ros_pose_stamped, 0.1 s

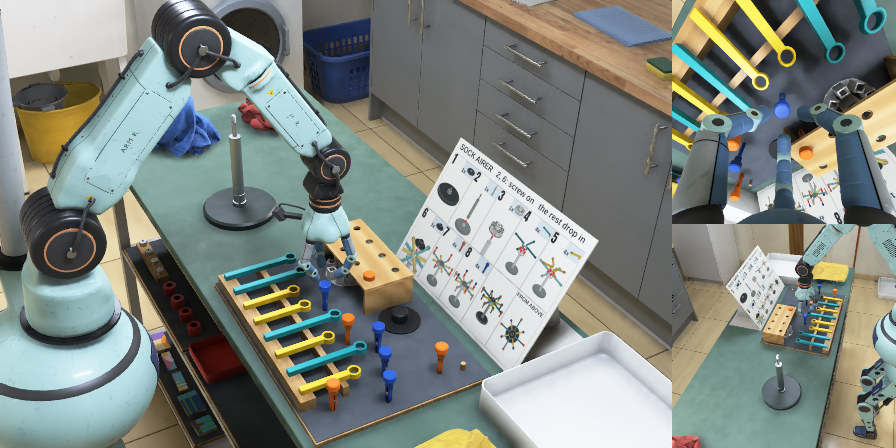R 456 -10 113, 0 1 -100, 95 32 0, 36, tips 0 -26 147, 23 13 147, -22 13 147. Base. Camera -156 -1247 1158, 38 74 -56, 89 -46 0
pose: {position: {x: 0.4558, y: -0.0096, z: 0.1130}, orientation: {x: -0.584, y: -0.812, z: -0.003, w: 0.003}}
gripper: {position: 0.0358}
thumb: {thumb_x: 0.0000, thumb_y: -0.0261, thumb_z: 0.1468}
index: {index_x: 0.0227, index_y: 0.0127, index_z: 0.1470}
middle: {middle_x: -0.0221, middle_y: 0.0129, middle_z: 0.1467}
base: {forward: 0.0000, left: 0.0000, turn_left: 0.000}

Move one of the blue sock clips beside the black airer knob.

pose: {position: {x: 0.4555, y: -0.0106, z: 0.1095}, orientation: {x: -0.584, y: -0.812, z: -0.003, w: 0.003}}
gripper: {position: 0.0359}
thumb: {thumb_x: 0.0000, thumb_y: -0.0263, thumb_z: 0.1467}
index: {index_x: 0.0234, index_y: 0.0133, index_z: 0.1471}
middle: {middle_x: -0.0224, middle_y: 0.0126, middle_z: 0.1463}
base: {forward: 0.0000, left: 0.0001, turn_left: 0.000}
